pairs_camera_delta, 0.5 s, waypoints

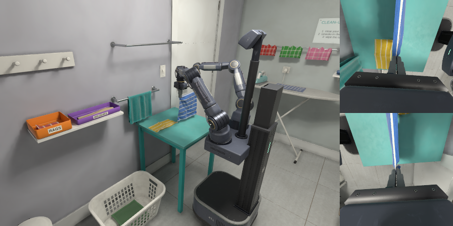R 241 -208 1787, -1 92 40, -74 -27 62, 2. L 88 -144 1637, -1 91 40, 72 29 -63, 2. Base. Camera 796, 1 -92 -40

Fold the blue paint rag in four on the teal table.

R: position x=-8 y=-7 z=-7 rotation rx=+0.0 ry=+0.5 rz=+0.1 grip=+1 | L: position x=-10 y=-6 z=-10 rotation rx=-0.1 ry=-0.2 rz=+0.0 grip=+1 | base forward=+0 left=+0 turn_left=+0.0
